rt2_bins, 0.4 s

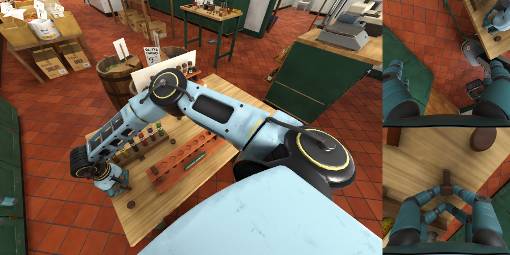R 417 76 17, 0 -1 -100, -49 87 -1, 16, tips 19 -15 130, 19 17 131, -19 4 127, -19 -7 127. L 435 298 252, 0 0 -100, -59 -81 0, 112, tips 19 82 121, 19 -82 121, -19 -82 121, -19 81 121. Base. Head -39 52. Camera 112 -46 589, 47 -39 -79, -64 -77 0

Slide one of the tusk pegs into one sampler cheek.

0 128 128 138 128 128 132 253 128 124 130 128 132 131 128 133 131 128 123 131 128 128 128 128 128 128 0 128 128 128 128 128 128 128 128 128 128 128 128 128 128 128 128 128
